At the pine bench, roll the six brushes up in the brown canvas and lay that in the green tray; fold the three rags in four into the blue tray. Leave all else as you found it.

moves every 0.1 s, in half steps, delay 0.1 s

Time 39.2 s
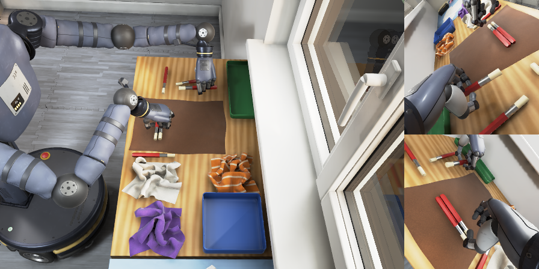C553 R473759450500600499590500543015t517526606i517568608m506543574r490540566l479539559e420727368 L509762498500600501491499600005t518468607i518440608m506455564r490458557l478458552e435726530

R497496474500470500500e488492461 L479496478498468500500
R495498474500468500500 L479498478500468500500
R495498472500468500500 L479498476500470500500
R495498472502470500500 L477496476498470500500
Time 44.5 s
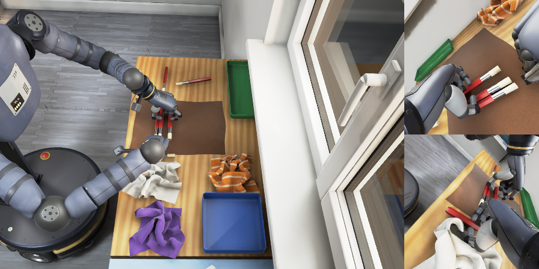C553 R469771425500600500498500600006t517531606i518561608m506543574r490540566l479539559e412731352 L478766463500600500400500500016t517474606i517432607m506456574r490460565l479461558e419756526

Ri500498499m500500499r500500499 Ll500500502
Rt501503498i501496498m500500497r500500497l500501498
Ri501495498l500500497
Rt500503499m500500497r500500497
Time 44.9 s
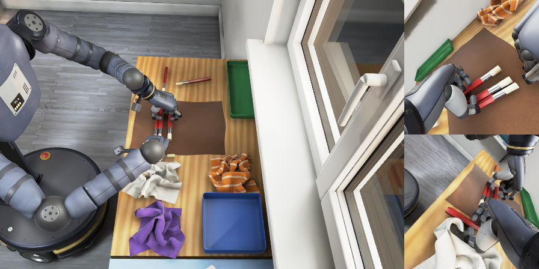C553 R469771425500600500498500600004t518532606i518560607m506543572r490540564l479539558e412731352 L479766463500600500400500500016t517474606i517432607m506456574r490460566l478461560e419756526

Rm500500497r500500497l501500498
Rm500500497r500500497l501501498
Rt500503499m500500497r500500497l501501498
R500500500m500500497r500501497l500501498 L500496500
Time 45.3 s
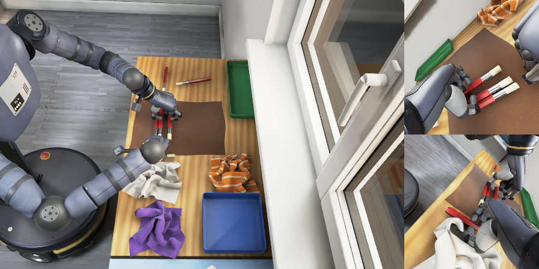C553 R469771425500600500498500600004t518533606i518560607m506543569r490540561l479539555e412731352 L478766463500600500400500500016t517474606i517432607m506456574r490460566l478461560e419756526

R500496500 L500492502i500501500
R500492500m500501498l500501499 L500484502498500500500
R500486500 L500478504
R500482500m500501498r500501499l500501499 L499474512
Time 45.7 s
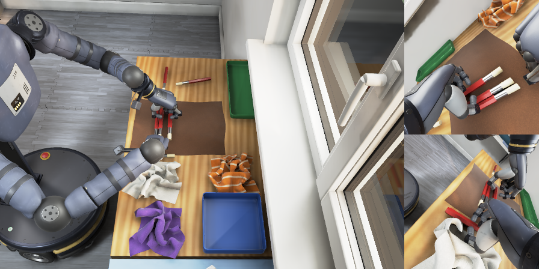C553 R469770425500600500498500600004t518533606i518559607m506544566r490541559l479541553e412730352 L479764464500600500400500500015t517474606i517432607m506456574r490460566l478461560e419756526

R500482500 L499476524t501499500
R500482500 L497484547
R500480500 L493492567t500499500
R500480502 L491498580500502502500
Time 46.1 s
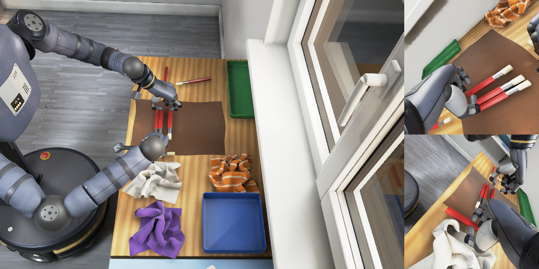C553 R469766424500600500498500600004t518533606i518559607m506545564r490542558l479541552e412729352 L478760471500600500400500500015t517474606i517433607m506456574r490460566l478461560e419754529

R500480502 L491500585
R500482502500502502500 L492500587
R500484504500506502500 L492500589e454484575
R501488510500512500500 L492500587500502500500
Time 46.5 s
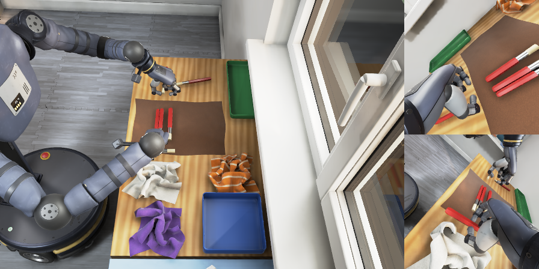C553 R469762425499600500499500600004t518533606i518559607m506545564r490542558l479541552e413727352 L476760490500600500400500501014t517474606i517433607m506456574r490460566l478461560e411753544

R502490514500520500500 L492500587
R504492518500526500500 L491502583
R504494522500530500500 L492504577
R505496524500532500500 L495510563
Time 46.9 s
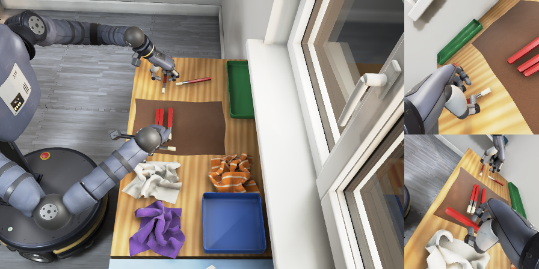C553 R470760428499600500515500599004t518533606i518559607m506545564r490542558l479541552e413726352 L474760509500600499400500502014t517474606i517433607m506456574r490460566l478461560e400748559

R505496524500532498500 L497516547
R505494524500532498500 L499522528
R505494524500532500500 L500524516
R505496524500532500500e506490503 L501524508
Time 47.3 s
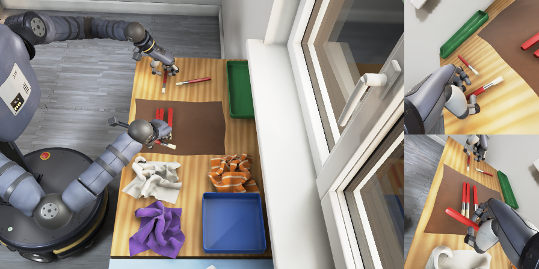C553 R471759434500600500539500592004t518533606i518559607m506545564r490542558l479541552e413726352 L474764518500600499400500502014t517474606i517433607m506456574r490460566l478461560e392746566

R504496522500532500500 L500522504
R502494522500532500500 L500520500
R503494524500532500500 L500518500
R505496524500530500500 L500514500
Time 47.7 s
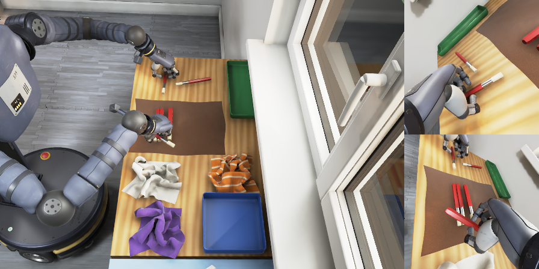C553 R472758439500600500560500580004t518533606i518559607m506545564r490542558l479541552e415724353 L474769519499600500400499502014t517474606i517433607m506456574r490460566l478461560e390747566

R505496524500530500500 L500508500
R505496524500532500500
R505494524500532500500
R504494522500532500500
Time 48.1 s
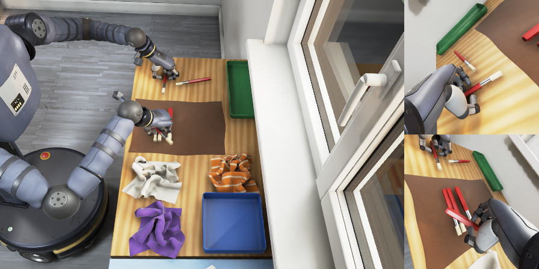C553 R473757444499600500578501563004t518533606i518559607m506545564r490542558l479541552e417724358 L474770519500600500400500502014t517474606i517433607m506456574r490460566l478461560e389748566

R504496522500532498500
R503496524500532498500
R503494524500532500500
R505494524500532500500
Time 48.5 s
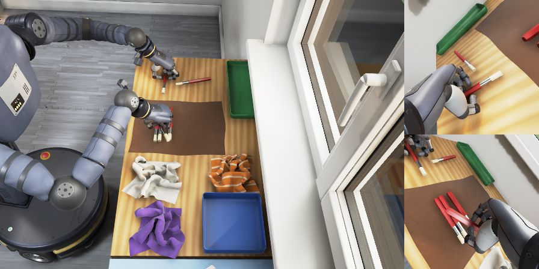C553 R474756449500600500591500542004t518533606i518559607m506545564r490542558l479541552e420724364 L474770519500600500400500502014t517474606i517433607m506456574r490460566l478461560e389748566

R505496524500532500500
R505498524498530500500
R505498524498528500500e513488543
R505502526500526500500
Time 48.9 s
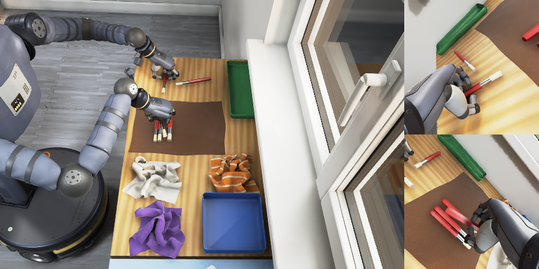C553 R475755454500600500598500520004t518533606i518559607m506545564r490542558l479541552e423723374 L474770519500600500400500502014t517474606i517433607m506456574r490460566l478461560e389748566

R505508526500522500500
R505516524500518500500
R506518521500516500500
R504518516500510500500
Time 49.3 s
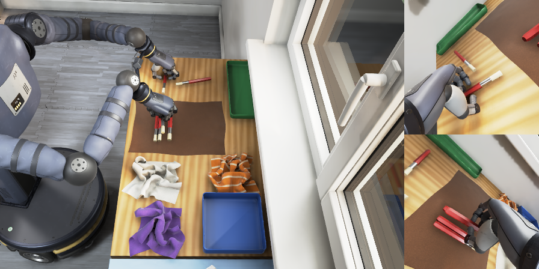C553 R476758460500600500600500503004t518533606i518559607m506545564r490542558l479541552e424723382 L474770519500600500400500502014t517474606i517433607m506456574r490460566l478461560e389748566

R501516510500504500500
R500518504500502500500
R500518500
R500516498
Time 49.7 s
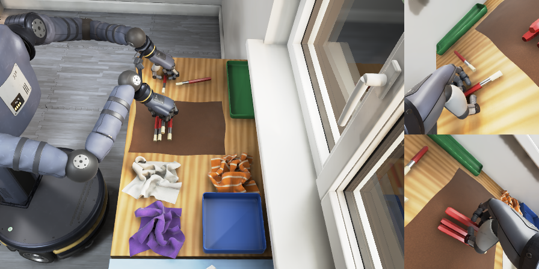C553 R477762462499600500600501500004t518533606i518559607m506545564r490542558l479541552e424725386 L474770519500600500400500502014t517474606i517433607m506456574r490460566l478461560e389748566

R500516498
R500512500
R500508500
hold
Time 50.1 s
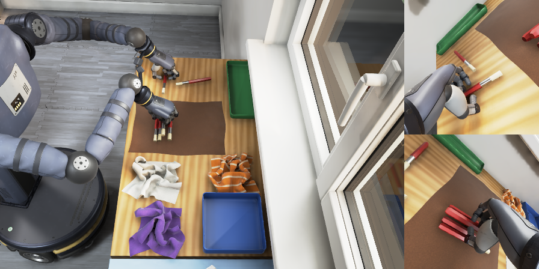C553 R477765461500600500600500500004t518533606i518559607m506545564r490542558l479541552e424726386 L474770519500600500400500502014t517474606i517433607m506456574r490460566l478461560e389748566

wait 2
R500502498t500505497i501494498m500500501 L500502500
R502502498t501512494i502488494r499501501l500499501
R504504496500498500500t502519489i504482489r499501500 L498504498
R504504496t502520488i504482488m500500499r500501499l500500499 L498506498500500498500
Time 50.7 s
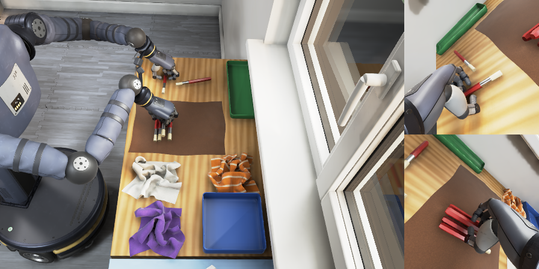C553 R477765461499600500600501500003t518533606i518558607m506545565r490542558l479541552e424727386 L474770519500600500400500502014t517474606i517433607m506456574r490460566l478461560e389748566

R502504496t502521488i504481488r500501498
R502504498t502516492i503485492 L500502500
R502502498t501505498i501494498r500500501l500500501
R502500498500500498500t500499500i500501500m500500501
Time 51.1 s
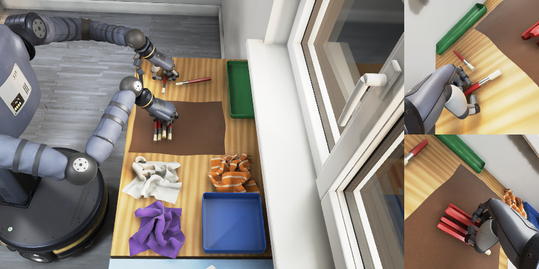C553 R478766460499600500600501501002t518534606i519558607m506545564r490543557l478541552e423727385 L474771519500600499400500502014t517474606i517433607m506456574r490460566l478461560e388748566

Rt500497501i500502500 Li500500501
Rt500496500i500503499
R500500500t500496500i500503499
Rt500495501i499507500m500499504r500498503l501498503
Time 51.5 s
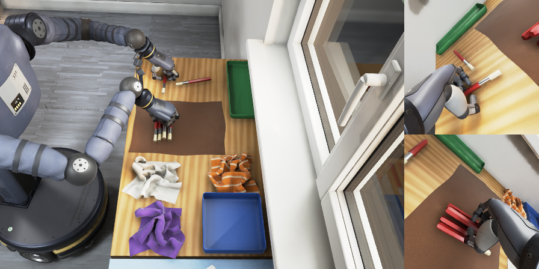C553 R478766460500600500600500501007t518531607i518560608m506545565r490543558l478541553e423727385 L474771519501600499400501502014t517473606i517433607m506456574r490460566l478461560e388748566

Rt499497499m500500506r500498504
Rt499499499m500500506r500500504l500500502
Rm500500505r500501503l500500502
Rm500499504r500500502
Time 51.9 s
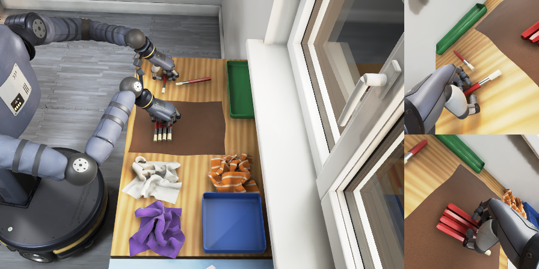C553 R478766460500600500600500501014t517527606i518567608m506544570r490541562l478539556e423727385 L474771519501600499400501502014t517473606i517433607m506456574r490460566l478461560e388748566

Rr500500502
Rl500500502
Rr500500502 Li499500501
Rr500499501
Rr500499501l501500501
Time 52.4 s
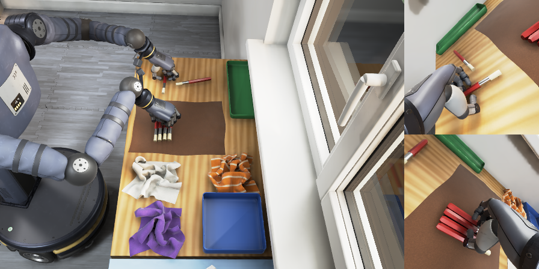C553 R478766460500600500600500501013t517527606i518567608m506543574r490541565l478539558e423727385 L474771519501600499400501502014t517473606i517433608m506456574r490460566l478461560e388748566

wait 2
Lt501495500i501505500
hold
Li501505500
Lt500498500i500505500
Li500505500
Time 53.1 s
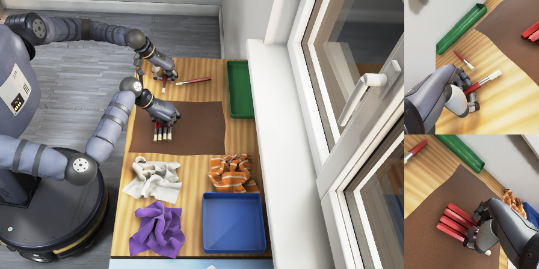C553 R478766460500600500600500501013t517527606i518567608m506543574r490540566l479539559e423727385 L474771519501600500400501502007t518469606i518438607m506456574r490460566l478461560e388748566

Lt500498500
L500502500t500499500i500500501
Lt500499499i500501499r500500499l500500499
Lt500498498i500503498m500500497r500500497l501500497
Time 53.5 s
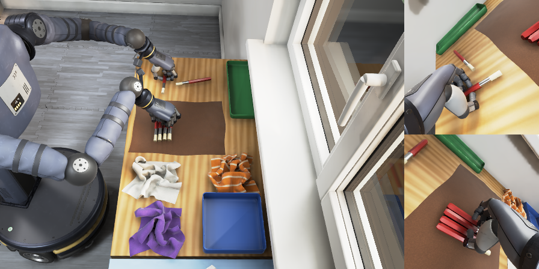C553 R478766460500600500600500501013t517527606i518567608m506543574r490540566l479539559e423727385 L474771519501600500400501502004t518468607i518441608m506456574r490460566l478461560e388748566

hold
Lt500497499i500504499m500500497r500500497l501499497
Lm500500497r500500497l501499497
Lm500500497
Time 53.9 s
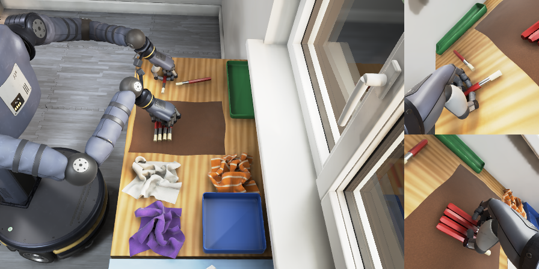C553 R478766460500600500600500501013t517527606i518567608m506543574r490540566l479539559e423727385 L474771519500600500400500502003t518467606i518441607m507456571r490460563l479461557e388748566

Lm500500497r500500497l500500498
Lm500500497l500500498
R500498500 L500500500
R500494500 L500498500m500499497r500499498l500499499
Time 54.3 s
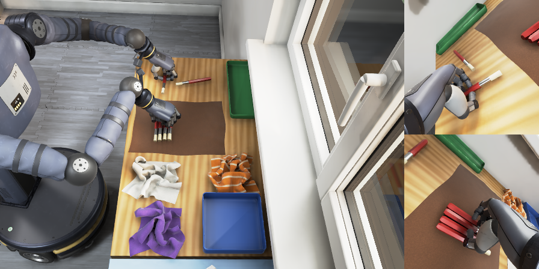C553 R478766460500600500600500501013t517527606i518567608m506543574r490540566l479539559e423727385 L474771519501600499400501502003t518466606i518441607m507456567r490460560l479460554e388748566

R500486498502498500500 L500494500
R500480496 L500488500
R499476494 L500482500t501497499i501504499r500499499l500499499
R499474494e505480493 L500482500502502500500
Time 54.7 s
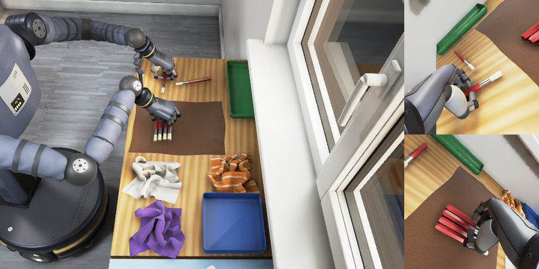C553 R478764460501600500600499501013t517527606i518567608m506543574r490540566l479539559e424726384 L474770519500600500400500502003t518466606i518442607m507455564r490459558l479459553e388748566

R496472484500498502500 L500482500
R493474469500496502500 L500482500
R487478453500496500500 L500482498
R483480439500494500500 L500482498
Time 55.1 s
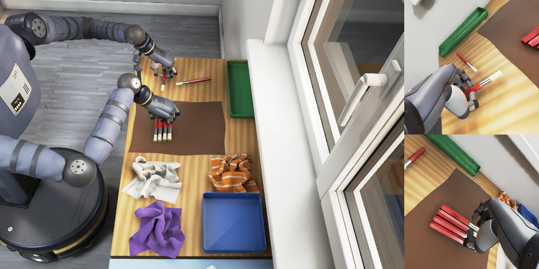C553 R477758456500600501600500503013t517527606i518567608m506543574r490540566l479539559e424723380 L474766519500600500400500503003t518467606i519442608m507455564r490458557l478459552e390747566

R482482432500494500500 L499482492
R482484430500494500500 L498484482500498502500
R480484430500494502500 L498488466
R482484430500494502500e474490432 L499492450
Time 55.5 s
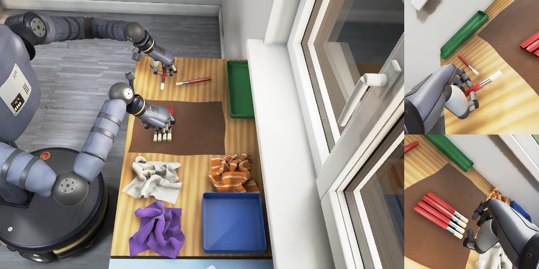C553 R473754442500600501600500507013t517527606i518567608m506543574r490540566l479539559e420723365 L474762517500600500400500502003t518467606i519442608m507455564r490458557l478459552e393746565

R482484432500494500500e470488431 L498494442
R482482432500494500500 L497494436
R482482432498494500500 L497494434500498500500
R483484437500494500500 L497494434
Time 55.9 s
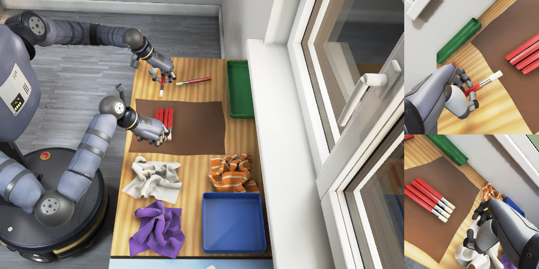C553 R469750426500600501599500512013t517527606i518567608m506543574r490540566l479539559e414721350 L473761505499600501400499502003t518467606i519442608m507455564r490458557l478459552e400750558

R486488449500494502500 L497494436
R490492465 L499494436
R494496483 L499494436500498500500
L497496434
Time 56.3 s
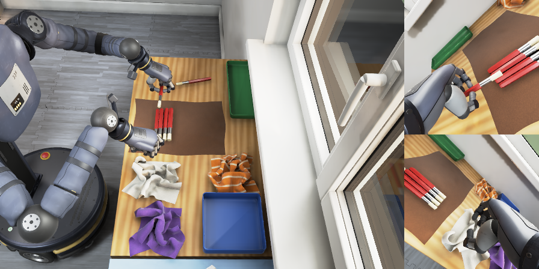C553 R466747415500600501599500516013t517527606i518567608m506543574r490540566l479539559e407720341 L473760491500600501400500501003t518467606i519442608m507455564r490458557l478459552e409753547

L497496434
L497494436
L497494438500498498500
L498498442
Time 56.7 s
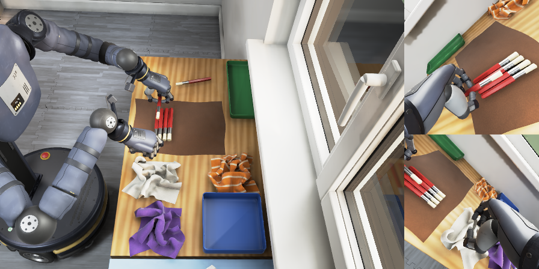C553 R466747414500600500599500515013t517527606i518567608m506543574r490540566l479539559e407720340 L472759476499600501400499500003t518467606i519442608m507455564r490458557l478459552e416754535

L499502450
L497506458
L499510470
L500512480
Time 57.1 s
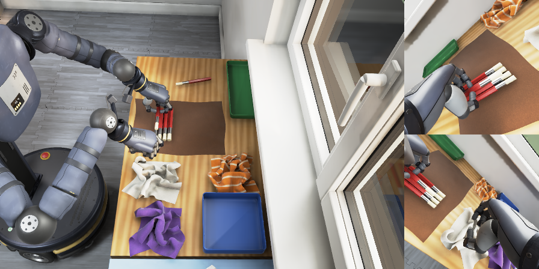C553 R466747414499600500599500515013t517527606i518567608m506543574r490540566l479539559e407720340 L472759465500600501400500499003t518467606i519442608m507455564r490458557l478459552e420755526

L499514488
L499516494
L500516498i501504498
L500516500
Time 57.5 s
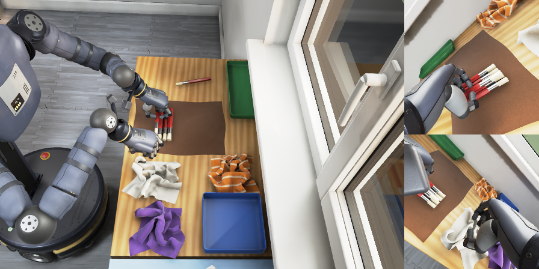C553 R466747414499600500599500515013t517527606i518567608m506543574r490540566l479539559e407720340 L472762462500600501400500499003t518467606i519442608m507455564r490458557l478459552e419756524

L500514502
L500508502
L500504500
hold
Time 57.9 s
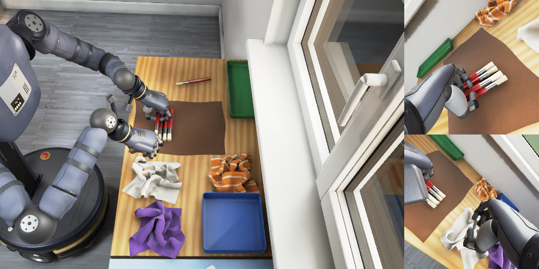C553 R466747414499600500599500515013t517527606i518567608m506543574r490540566l479539559e407720340 L472765462500600501400500499003t518467606i519442608m507455564r490458557l478459552e418757525

hold
hold
L502500500
L504500500
L510500501498498502500
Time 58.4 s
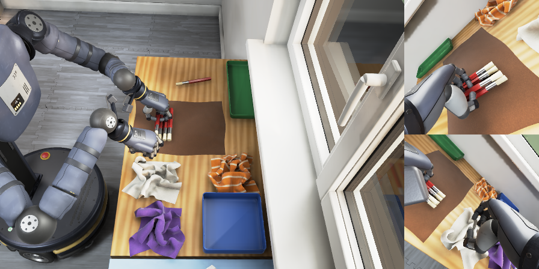C553 R466747414499600500599500515013t517527606i518567608m506543574r490540566l479539559e407720340 L472765461500600501400500499003t518467606i519442608m507455564r490458557l478459552e418758525

L514500502
L516502502500498500500
L514502500
L510504501500498500500
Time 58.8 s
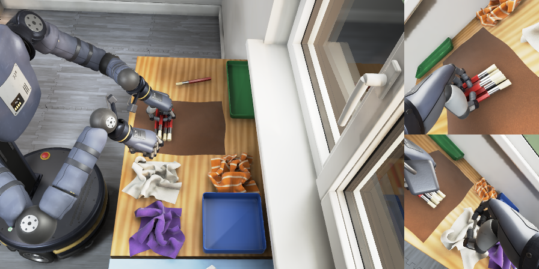C553 R466747414499600500599500515013t517527606i518567608m506543574r490540566l479539559e407720340 L475766462499600500400499498003t518467606i519443608m507455564r490458557l478459552e419757524

L506504499
L502504500
hold
hold
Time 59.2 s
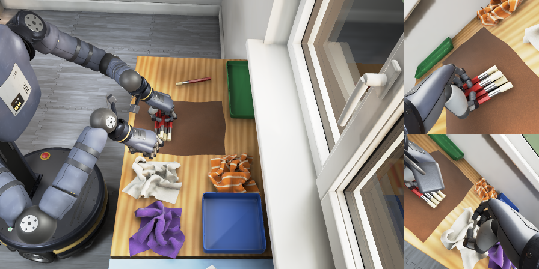C553 R466747414499600500599500515013t517527606i518567608m506543574r490540566l479539559e407720340 L476766462499600500400499497003t518467606i519443608m507455564r490458557l478459552e419757524

hold
Lt500498499i500502499
Lt499500500i500501500
Lt500502500i500498500
Lt500504501i500497500
Lt501504500i500496499
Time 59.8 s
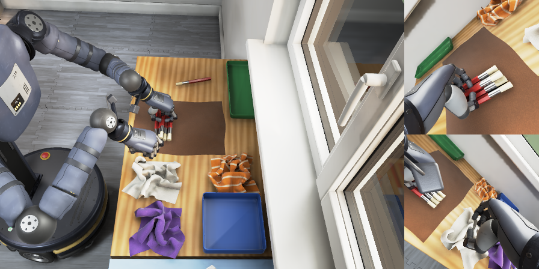C553 R466747414499600500599500515013t517527606i518567608m506543574r490540566l479539559e407720340 L476766462499600500400499497004t518467607i519442608m507455564r490458557l478459552e419757524

Lt500505500i499493500m500501502r500500502l500500502
Lt500503499m500501505r500502503l501502503
Lm500501507r500501506l501502503
Lt499500500i499499500m500500506l500501502
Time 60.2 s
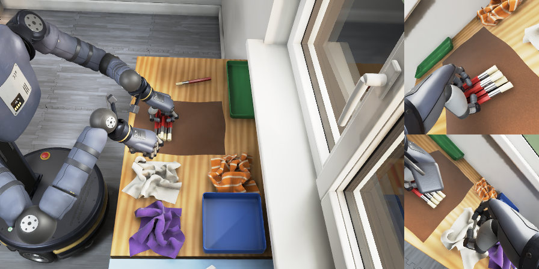C553 R466747414499600500599500515013t517527606i518567608m506543574r490540566l479539559e407720340 L476766462499600500400499497013t518473607i518435608m507456566r490459559l478459553e419757524

Lm500500505r500500504l500500502
Ll500500502
Lr500500502
Ll500500502
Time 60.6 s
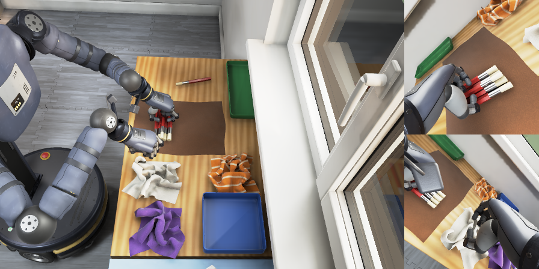C553 R466747414499600500599500515013t517527606i518567608m506543574r490540566l479539559e407720340 L476766462499600500400499497013t517473607i518434608m507457574r490460565l479460557e419757524

hold
Ll500500502
L500498500
L500494500
L500486502
L500478502500502498500
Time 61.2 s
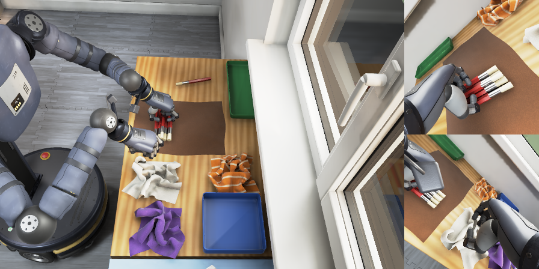C553 R466747414499600500599500515013t517527606i518567608m506543574r490540566l479539559e407720340 L476766462499600500400499497013t517473607i518434608m507457574r490460566l478460559e419757524

L502474504500504498500i500499500
L503474510500506500500e509484513
L508480519500512500500
L513486531500518500500
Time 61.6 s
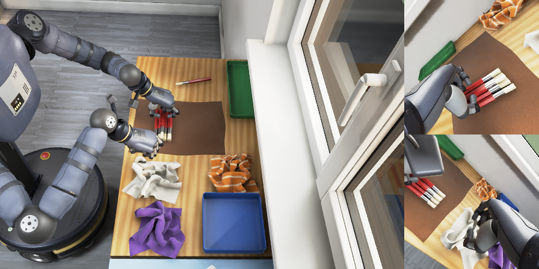C553 R466747414499600500599500515013t517527606i518567608m506543574r490540566l479539559e407720340 L477761463500600500400500500013t517473607i518433608m507457574r490460566l478460559e421754525

L518492538500524500500
L523498544500530500500
L523500546500532500500
L523500546498530500500
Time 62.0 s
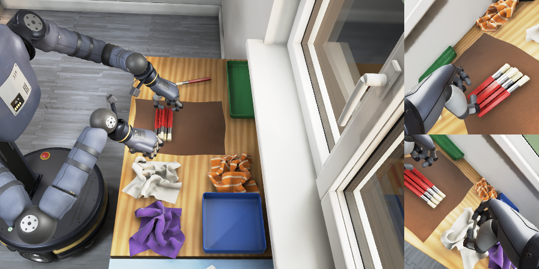C553 R466747414499600500599500515013t517527606i518567608m506543574r490540566l479539559e407720340 L481759471500600500402500518013t517473607i518433608m507457574r490460566l478460559e419752534

L523500546498530500500
L523500548500532500500
L523498548500532498500
L523498548500530498500
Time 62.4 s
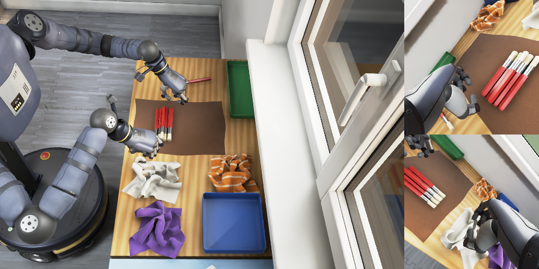C553 R466747414499600500599500515013t517527606i518567608m506543574r490540566l479539559e407720340 L486759481500600500409500541013t517473607i518433608m507457574r490460566l478460559e416748543

L523500548500530500500
L523500548500530500500
L523498546500532500500
L523498546500532500500
